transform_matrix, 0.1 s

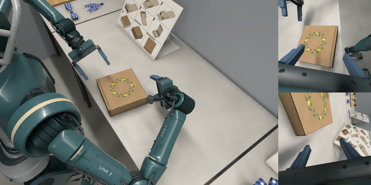R 465 -254 967, 29 79 -53, 18 50 85, 79. L 340 -23 992, 4 -73 -68, -87 31 -39, 106. Base. Camera 44 -563 1616, 43 41 -80, 70 -72 1
right matrix: -0.939 0.182 0.292 0.465 0.344 0.501 0.794 -0.254 -0.002 0.846 -0.533 0.967; gripper: 0.079
left matrix: -0.497 -0.867 0.041 0.340 -0.610 0.315 -0.727 -0.023 0.618 -0.386 -0.685 0.992; gripper: 0.106
base: 0.000 0.000 0.000

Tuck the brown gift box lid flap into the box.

right matrix: -0.939 0.182 0.290 0.460 0.343 0.502 0.794 -0.271 -0.001 0.846 -0.534 0.982; gripper: 0.102
left matrix: -0.467 -0.884 0.008 0.353 -0.631 0.327 -0.704 -0.002 0.620 -0.334 -0.710 1.011; gripper: 0.109
